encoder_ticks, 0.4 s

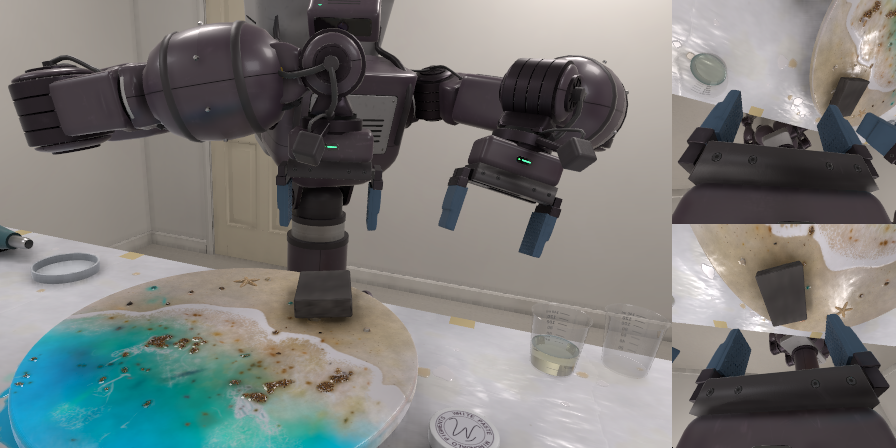R joints 77 67 -47 113 89 -101 88, 594 -224 177, -1 0 -100, -44 -90 0, 94. L joints 95 34 -62 83 86 -78 42, 694 -58 170, 9 -33 -94, -44 -86 26, 94. Torso joints 183. Camera 1085 -443 327, -87 41 -29, 41 91 4
2925,2808,1514,3335,3065,899,3048,94,3132,2439,1345,2993,3025,1158,2524,94,183

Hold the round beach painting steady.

done
